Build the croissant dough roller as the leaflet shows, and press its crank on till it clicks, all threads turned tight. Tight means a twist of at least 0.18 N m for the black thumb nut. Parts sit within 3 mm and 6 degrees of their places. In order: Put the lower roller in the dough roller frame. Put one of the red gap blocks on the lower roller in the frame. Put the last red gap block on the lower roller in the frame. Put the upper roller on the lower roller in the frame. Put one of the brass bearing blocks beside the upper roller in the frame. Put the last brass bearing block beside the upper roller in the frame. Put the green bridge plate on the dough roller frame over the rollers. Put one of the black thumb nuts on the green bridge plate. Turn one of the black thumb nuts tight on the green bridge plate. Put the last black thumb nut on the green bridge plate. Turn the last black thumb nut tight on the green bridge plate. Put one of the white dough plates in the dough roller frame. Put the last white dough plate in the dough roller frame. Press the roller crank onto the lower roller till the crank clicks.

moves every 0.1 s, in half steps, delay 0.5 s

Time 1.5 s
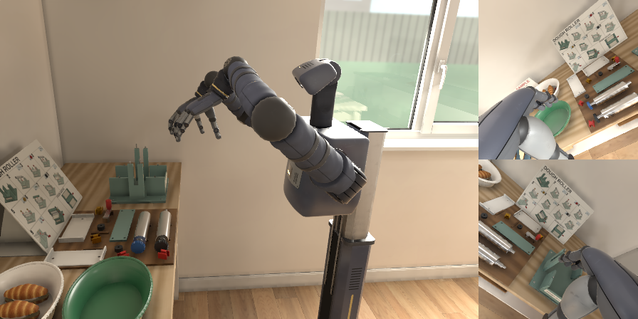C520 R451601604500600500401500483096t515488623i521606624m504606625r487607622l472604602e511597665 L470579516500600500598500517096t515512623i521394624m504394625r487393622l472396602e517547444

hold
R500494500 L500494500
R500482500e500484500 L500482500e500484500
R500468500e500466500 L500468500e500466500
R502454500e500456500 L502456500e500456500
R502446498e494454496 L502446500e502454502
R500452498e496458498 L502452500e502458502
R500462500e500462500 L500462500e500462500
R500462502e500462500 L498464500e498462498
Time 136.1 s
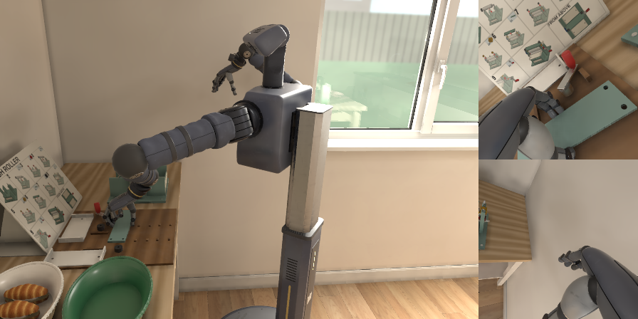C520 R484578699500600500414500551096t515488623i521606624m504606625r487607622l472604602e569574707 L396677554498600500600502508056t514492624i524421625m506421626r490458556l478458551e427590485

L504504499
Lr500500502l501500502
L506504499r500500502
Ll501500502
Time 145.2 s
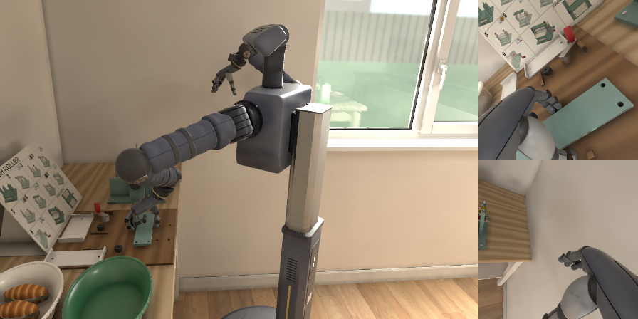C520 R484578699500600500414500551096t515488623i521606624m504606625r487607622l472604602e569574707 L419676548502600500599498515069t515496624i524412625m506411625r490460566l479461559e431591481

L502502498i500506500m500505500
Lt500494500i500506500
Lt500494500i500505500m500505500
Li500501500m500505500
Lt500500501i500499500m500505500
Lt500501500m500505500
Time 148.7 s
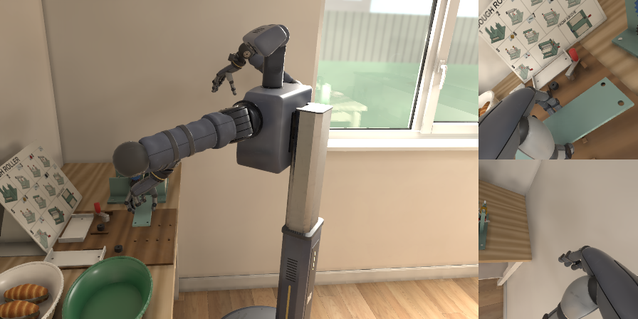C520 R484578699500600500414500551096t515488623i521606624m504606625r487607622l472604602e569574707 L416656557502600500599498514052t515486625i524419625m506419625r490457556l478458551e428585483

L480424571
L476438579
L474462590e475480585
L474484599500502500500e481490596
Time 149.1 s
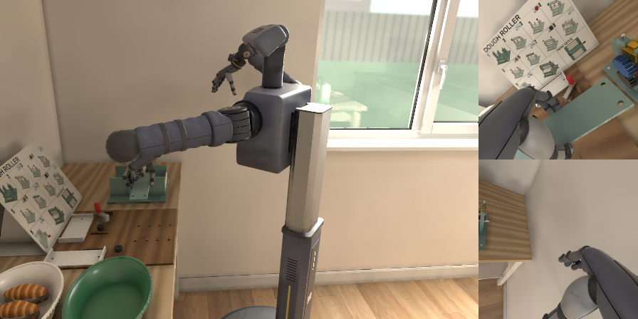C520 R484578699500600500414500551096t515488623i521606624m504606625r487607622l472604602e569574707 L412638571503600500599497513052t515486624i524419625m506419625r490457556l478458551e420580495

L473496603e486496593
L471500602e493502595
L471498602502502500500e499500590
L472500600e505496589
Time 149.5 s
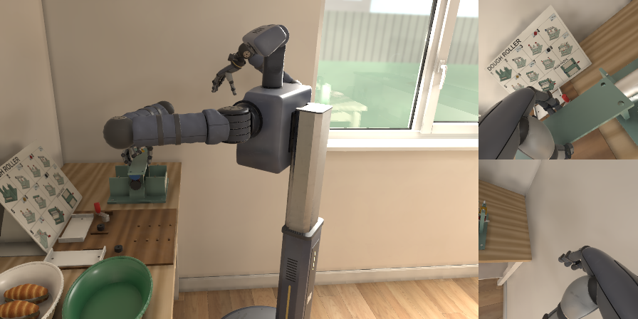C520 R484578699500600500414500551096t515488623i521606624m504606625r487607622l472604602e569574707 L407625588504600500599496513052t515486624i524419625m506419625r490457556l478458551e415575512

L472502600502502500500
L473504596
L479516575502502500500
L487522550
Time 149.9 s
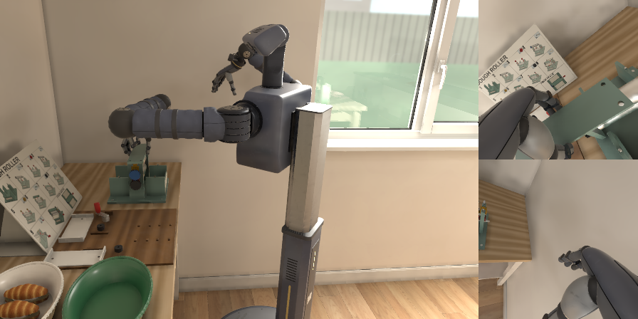C520 R484578699500600500414500551096t515488623i521606624m504606625r487607622l472604602e569574707 L401625611504600500599496512052t515486624i524419625m506419625r490457556l478458551e413575533

L491516523
hold
hold
L500498498500500500500
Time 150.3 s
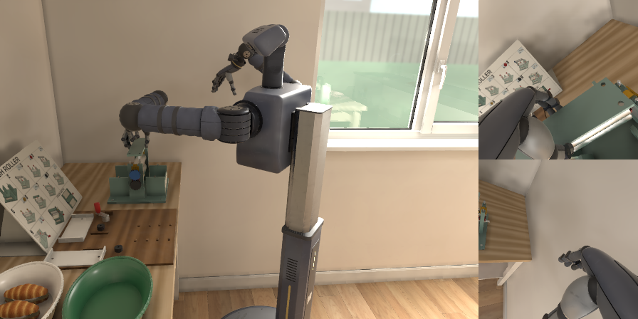C520 R484578699500600500414500551096t515488623i521606624m504606625r487607622l472604602e569574707 L396626631505600500599495510052t515486624i524419625m506419625r490457556l478458551e416576552

hold
L502498500
hold
L500502500499498504500
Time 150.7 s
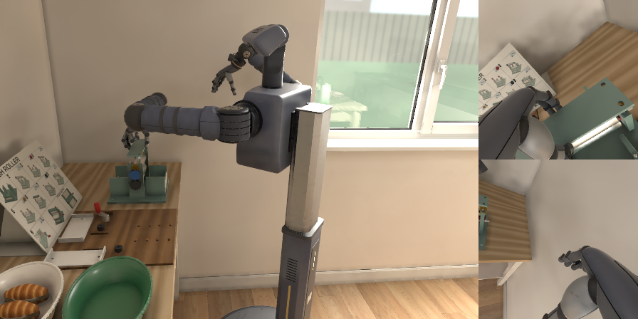C520 R484578699500600500414500551096t515488623i521606624m504606625r487607622l472604602e569574707 L394629634505600501599495510052t515486624i524419625m506419625r490457556l478458551e417577555

L502508500498498508500
L502512500
L502514500
L500518500
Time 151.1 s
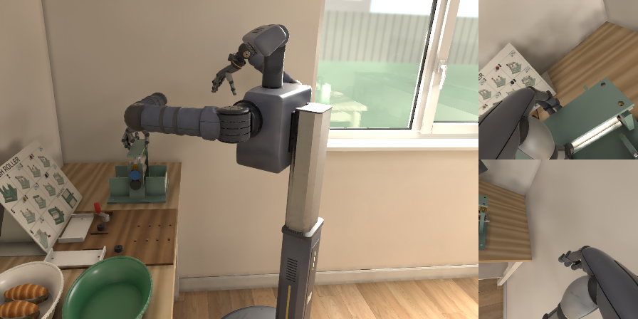C520 R484578699500600500414500551096t515488623i521606624m504606625r487607622l472604602e569574707 L394629634505600501599495510052t515486624i524419625m506419625r490457556l478458551e417577555

L500522500
L500522498
L500518498
L502510500
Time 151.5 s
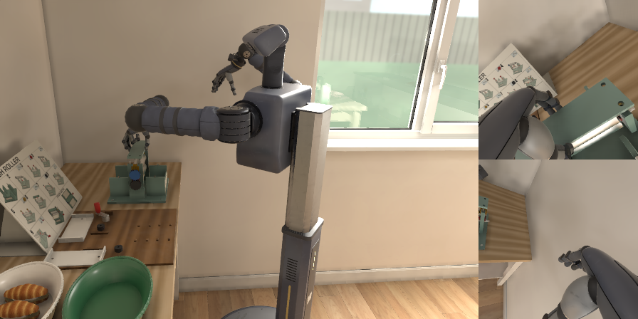C520 R484578699500600500414500551096t515488623i521606624m504606625r487607622l472604602e569574707 L394632634502600500599498511052t515486624i524419625m506419625r490457556l478458551e417578556

L502502500
hold
hold
L500500498t501475495i499511499m500512498r500499500
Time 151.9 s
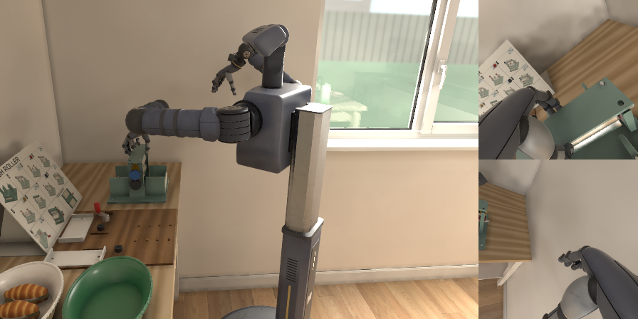C520 R484578699500600500414500551096t515488623i521606624m504606625r487607622l472604602e569574707 L394637634502600500599498511052t515486624i524419625m506419625r490457556l478458551e418581556

Lt500486499i499504501m500507499r500503503l500500501
Lt500501502i499492502m500495501r500506525l502506512
Lt501516501i499480500m499488502r498483557l503502538
L500500500t501522499i499478498m498484501r496448561l498472554
Lt501519498i498486497m498483500r498436537l489438539
Lt500513497m499487498l491442514
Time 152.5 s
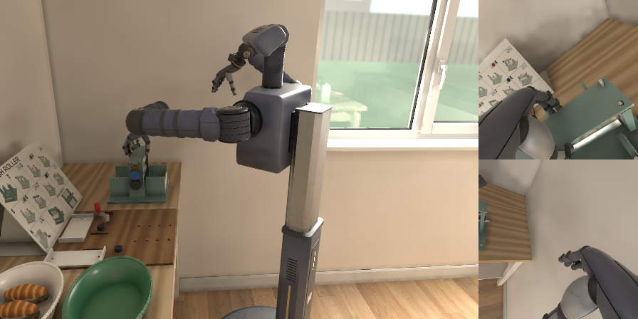C520 R484578699500600500414500551096t515488623i521606624m504606625r487607622l472604602e569574707 L394637634502600500599498511052t515486624i524418625m506418625r490457556l478458551e418581556

Lr500465501l498466496
Lr500482497l501488495
L496490499l501493496e498486500
L502462498r500497500
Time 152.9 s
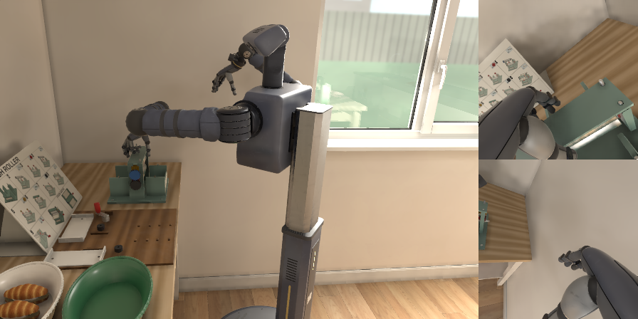C520 R484578699500600500414500551096t515488623i521606624m504606625r487607622l472604602e569574707 L394636634501600500599499511088t516503625i522397625m505404627r488438617l476449603e418581556

L502448482500502500500t499486501i500508501m500509500r500510500l500507503
L495452450500508500500t499483501i500512501m500513500r500513501l500511505
L485470419500514500500t500485501i500513500m500512500r500512500l500512504
L479488399500516500500t500487500i500511500m500512500r500512500l499513501e480490387
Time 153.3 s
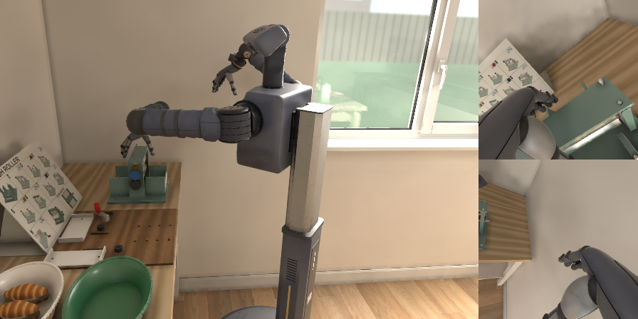C520 R484578699500600500414500551096t515488623i521606624m504606625r487607622l472604602e569574707 L394637634502600500599498511096t516512623i521394624m504394625r488394621l472400605e418580556

L481504393500518500500t500486500i500512500m500512500r500511500l500511500e487492380
L484518398500518500500t500487500i500512500m500512500r500512500l500509499
L487532403500518500500t500495500i500512500m500512500r500512500l500504500
L488542407500516500500t500498500i500505500m500506500r500510500
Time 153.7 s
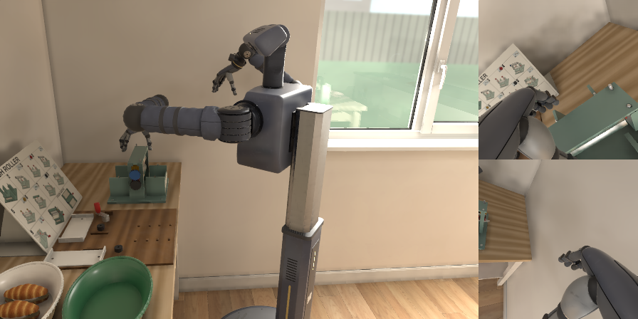C520 R485578699500600500414500551096t515488623i521606624m504606625r487607622l472604602e569574707 L394628627501600500600499507078t515498624i521405625m504404625r488403622l473409609e414576545

L486548407500516500500t500498500i500505500m500505500r500505500
L484550406500516500500t500497500m500503500r500503500e528508400
L484552406500516500500m500501500
L485550409500516500500t501489498i500507499m500503499
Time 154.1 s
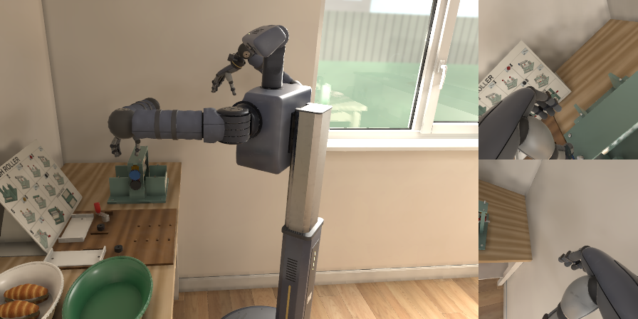C520 R484578699500600500414500551096t515488623i521606624m504606625r487607622l472604602e569575707 L389630605501600500600499494048t515483624i521420625m504419625r488418622l473423609e413577519

L485550409500516500500t500497500i500502500m500501500
L486550407500514500500t500502500i500499500
L486550407500514500500
L485550409500516500500i500498500e546494439
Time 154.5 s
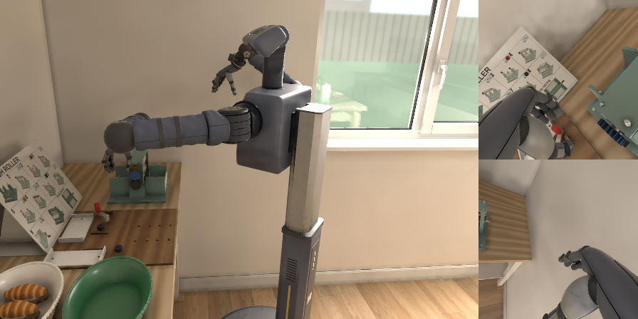C520 R484578699500600500414500551096t515488623i521606624m504606625r487607622l472604602e569575707 L386640584501600500598500481039t515481624i521426625m504426625r488426622l473424609e420579497

L486546417500514500500e539492453
L490538436500510500500
L495526460500506500500
hold
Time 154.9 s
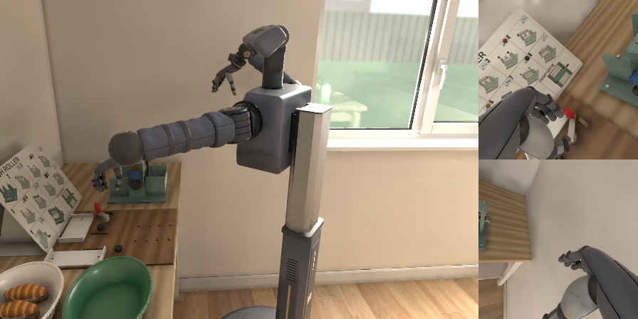C520 R484578699500600500414500551096t515488623i521606624m504606625r487607622l472604602e569575707 L383651564501600500595499470035t515478624i521428625m504427625r488426622l473424609e430581479

L500502498
hold
L500500500
L498510500
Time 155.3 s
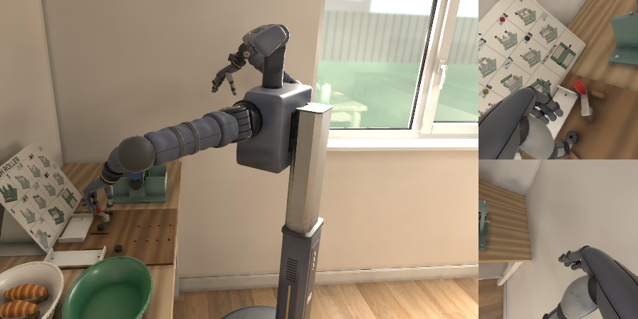C520 R484578699500600500414500551096t515488623i521606624m504606625r487607622l472604602e569574707 L381661548501600500592499461038t515480624i521427625m504427625r488426622l473424609e437580471

L498530502500502502500
L498546502
L498550502
L498546502t500496500i500504500m500505500r500505500l500504500
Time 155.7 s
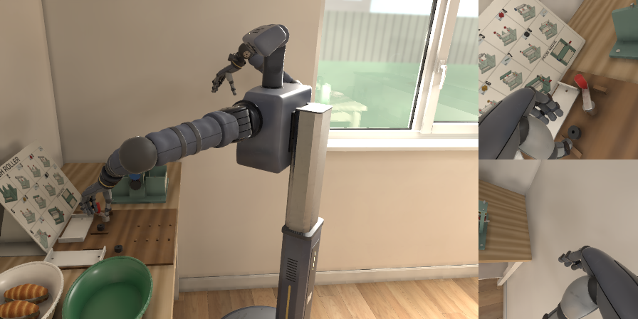C520 R484578699500600500414500551096t515488623i521606624m504606625r487607622l472604602e569574707 L380661547501600500592499460038t515480624i521427625m504427625r488426622l473424609e437580471

L500540502
L500526500t500496500i500504500m500505500r500505500l500504500
L500510500t500497500i500504500m500505500r500505500l500505500
Lt500497500i500504500m500505500r500505500l500505500
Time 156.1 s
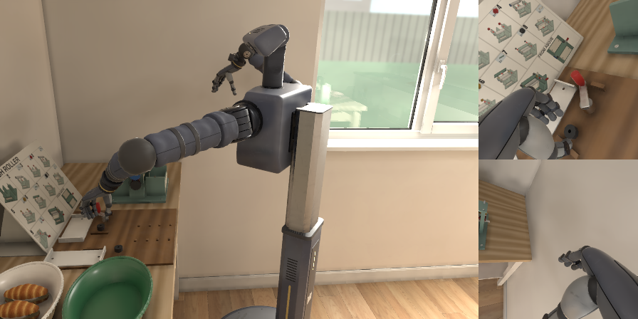C520 R484578699500600500414500551096t515488623i521606624m504606625r487607622l472604602e569574707 L380668547500600500591500460038t515480624i521427625m504427625r488426622l473424609e435583474

Lt500497500i500504500m500505500r500505500l500505500
Lt500497500i500504500m500505500r500505500l500505500
L500500498t500496500i500504500m500505500r500505500l500506500
Lt500501500i500505500m500499500r500505500l500506500
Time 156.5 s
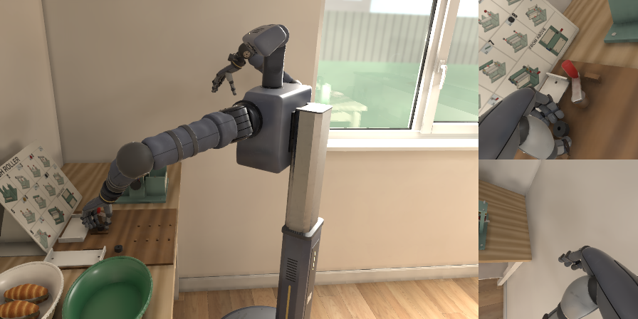C520 R484578699500600500414500551096t515488623i521606624m504606625r487607622l472604602e569574707 L380676547500600500591500460029t515476624i521431625m504432625r488431622l472428609e433585476

Li500505500r500505500l500506500
Lt500498500i501500500m500502499
Lt501490498i500501499m500504499
Lt501487497i500503499m500505499
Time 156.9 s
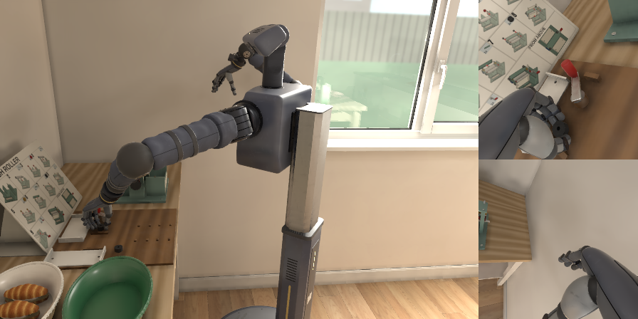C520 R484578699500600500414500551096t515488623i521606624m504606625r487607622l472604602e569574707 L380676547500600500591500460021t515473624i521437625m504437626r488438622l472435609e433585476

Lt500490498
Lt500490498i499505498
Lt500489497i499506498m500506498
Lt501488497
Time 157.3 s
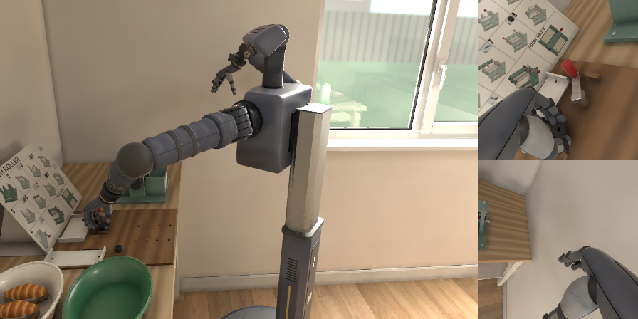C520 R484578699500600500414500551096t515488623i521606624m504606625r487607622l472604602e569574707 L380676547500600500591500460021t515475624i521440626m504437625r488444622l472442609e433585476

hold
L500490500i500507498
L500472500t500487497
L500454516
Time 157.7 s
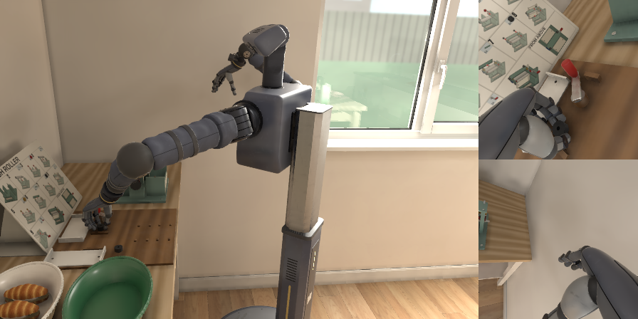C520 R484578699500600500414500551096t515488623i521606624m504606625r487607622l472604602e569574707 L380676547500600500591500460018t516472624i521439625m504438626r488444622l472442609e433585476

L504446546
L505442571500502500500t500486496m501506497e476488525
L505442581e469492536
L504444583500502500500e465490546
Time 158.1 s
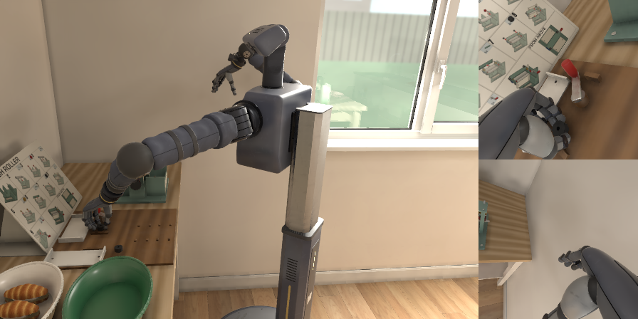C520 R484578699500600500414500551096t515488623i521606624m504606625r487607622l472604602e569574707 L380674547500600500591500460018t516471624i521439625m504438626r488444622l472442609e434584475

L506444583e464490551
L504442583500502500500
L507444581t501485495i499508497m500507497
L507444581500502500500
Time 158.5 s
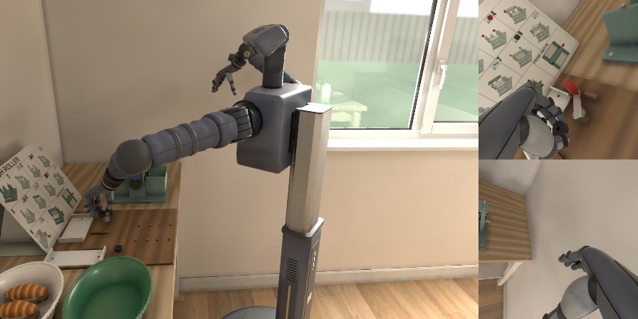C520 R484578699500600500414500551096t515488623i521606624m504606625r487607622l472604602e569574707 L380662558499600500591501459017t515471624i521439625m504438626r488444622l472442609e430582480

L506442583m500508497
L506444583500502500500
L504444583500502500500
L506448585500504500500e478474573
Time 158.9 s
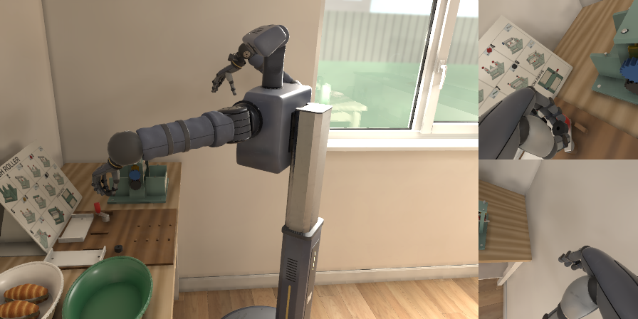C520 R484578699500600500414500551096t515488623i521606624m504606625r487607622l472604602e569575707 L381652574500600500591500458017t515471624i521439625m504437626r488444622l472442609e424581488

L505454589
L506466593
L507482596500502500500
L507490598
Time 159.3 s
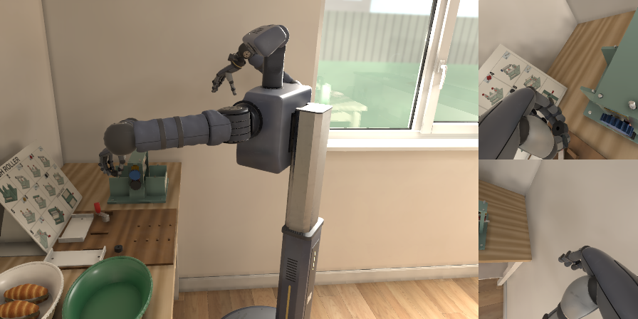C520 R484578699500600500414500551096t515488623i521606624m504606625r487607622l472604602e569574707 L383639592500600500590500457017t515471624i520439625m504438625r488444622l472442609e418578502

L507492600502502502500
L507492600502504502500e507494598
L507494600
L507492600500502500500
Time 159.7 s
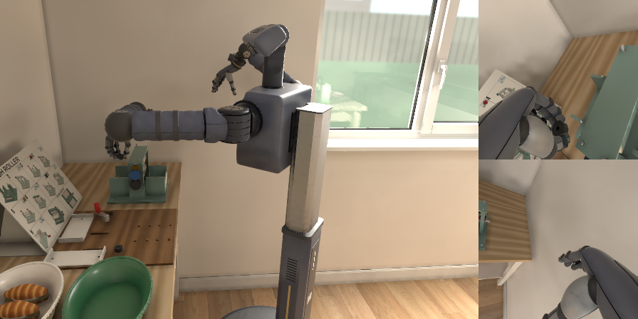C520 R484578699500600500414500551096t515488623i521606624m504606625r487607622l472604602e569574707 L384629614500600500589500455017t515471624i520439625m504438625r488444622l472442609e413574525

L507496598500502500500
L506500585
L505510562
L501512533502502502500
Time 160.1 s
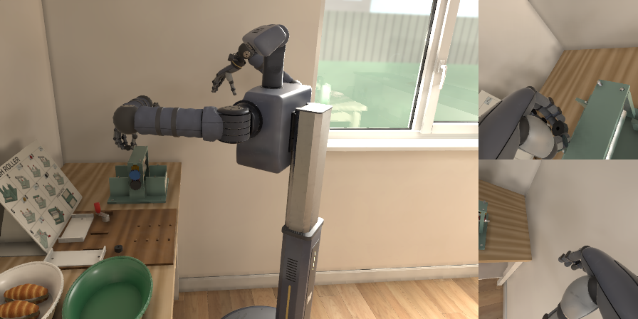C520 R484578699500600500414500551096t515488623i521606624m504606625r487607622l472604602e569574707 L385628633500600500588500453017t515471624i520439625m504438625r488444622l472442609e414574541

L500506510
hold
L500500498
hold
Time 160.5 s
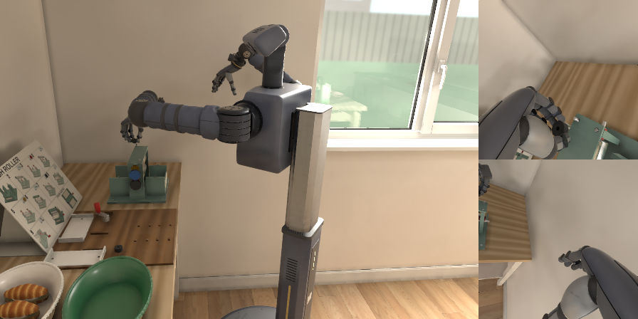C520 R484578699500600500414500551096t515488623i521606624m504606625r487607622l472604602e569574707 L387627656500600499588500452017t515471624i520439625m504438625r488444622l472442609e421576565

L500502502
L500504502498500502500
L500506502497500503500
L498508500
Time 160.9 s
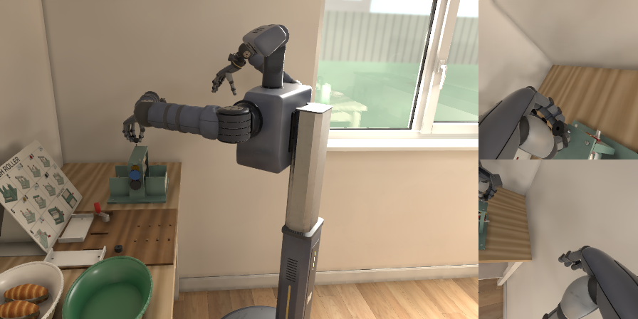C520 R484578699500600500414500551096t515488623i521606624m504606625r487607622l472604602e569574707 L387628659499600500587501451017t515471624i520439625m504438625r488444622l472442609e422576567

L498510500
L500510500
L500510500e501500504
Re498500498 L500510500e500498500
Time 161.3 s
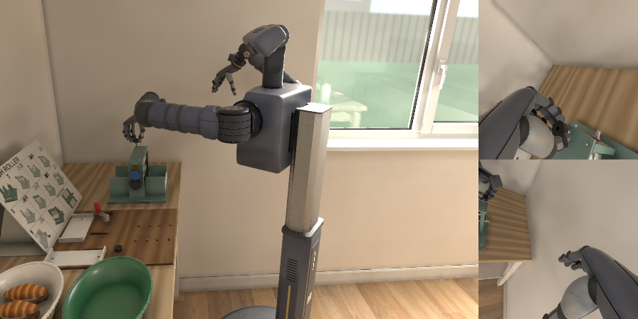C520 R484578699500600500414500551096t515488623i521606624m504606625r487607622l472604602e569574707 L387629659498600499587501451017t515471624i520439625m504438625r488444622l472442609e422577568

L500508500
L500504498
R498500500 L500500500t500485496m501508497
hold
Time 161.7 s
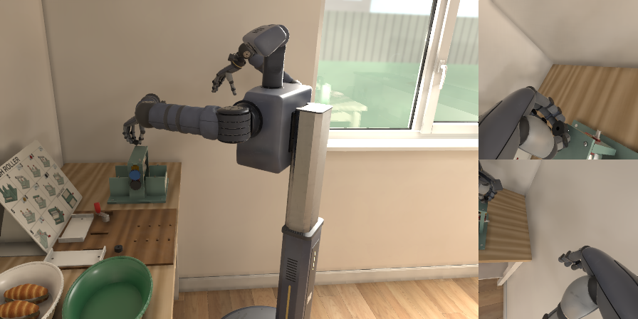C520 R484578699500600500414500551096t515488623i521606624m504606625r487607622l472604602e569574707 L387631659497600498587501451017t515471624i520439625m504438625r488444622l472442609e423577568

hold
hold
hold
hold
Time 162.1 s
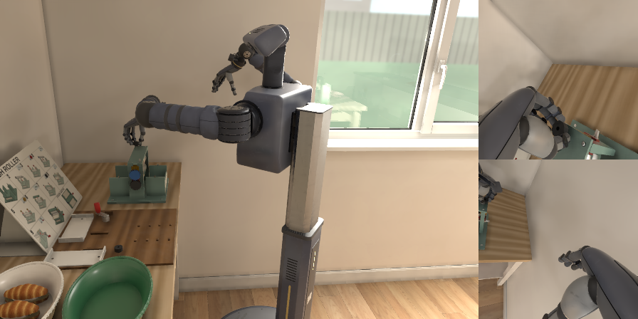C520 R484578699500600500414500551096t515488623i521606624m504606625r487607622l472604602e569574707 L387632659497600499587502451017t516471624i520439625m504438625r488444622l472442609e423577568

L500500498t500489498i500505499m500506498
Lt500497499i500502499m500502499
Lt500501500i500499500m500499500r500499500l500499500
Lt500502500i500498500m500498500r500497500l500497500
Lt500503500i500497500m500497500r500496500l500496500
Lt500504500i500495500m500495500r500494500l500494500
Li500495500m500495500r500490500l500491500
Lt500501500i500496500r500490500l500491500
Ll500493500
hold
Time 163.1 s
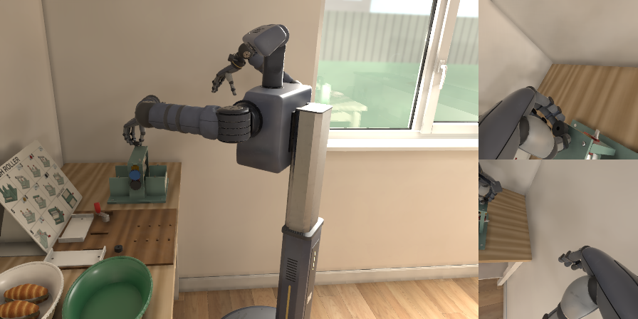C520 R484578699500600500414500551096t515488623i521606624m504606625r487607622l472604602e569574707 L387632659497600499587502451021t516473624i521437625m504436626r488442622l472440609e423577568

hold
hold
L497500495
L487502475501500496500
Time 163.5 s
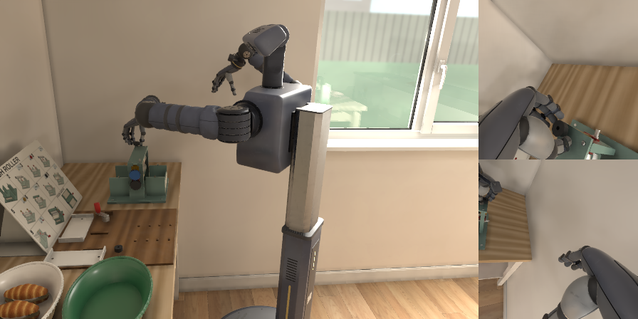C520 R484578699500600500414500551096t515488623i521606624m504606625r487607622l472604602e569574707 L387632659497600499587501451030t515476624i521432625m504431626r488433622l472432609e423577568

L483506457503500495500
L498504463
L518502483500500498500
R502500500 L532500521
L537500553
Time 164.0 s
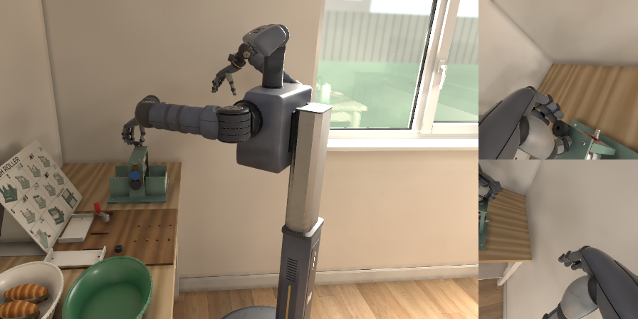C520 R484578699500600500414500551096t515488623i521606624m504606625r487607622l472604602e569574707 L386632659497600499587502451030t515476624i521431625m504430626r488430622l472428609e422577567

L545500574i501502500
L538502568i501508499e535500565
L495500534i501503500m501507498e521500533
L452498493i500501500m500502499r501505499e503502507
